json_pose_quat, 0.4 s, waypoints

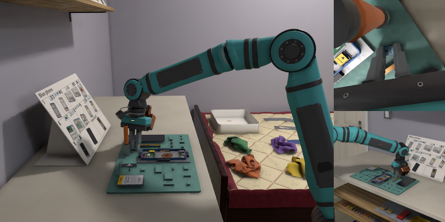R 753 -200 821, 6 16 -98, 93 -36 0, 15. Base. Camera 538 821 1274, 8 -95 -29, -100 -8 -1
{"arm": {"position": [0.753, -0.200, 0.821], "rotation": [0.050, -0.821, -0.564, -0.073], "gripper": 0.015}, "base": [0.000, 0.000, 0.000]}

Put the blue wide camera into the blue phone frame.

{"arm": {"position": [0.752, -0.200, 0.836], "rotation": [0.049, -0.824, -0.560, -0.073], "gripper": 0.013}, "base": [0.000, -0.001, 0.000]}
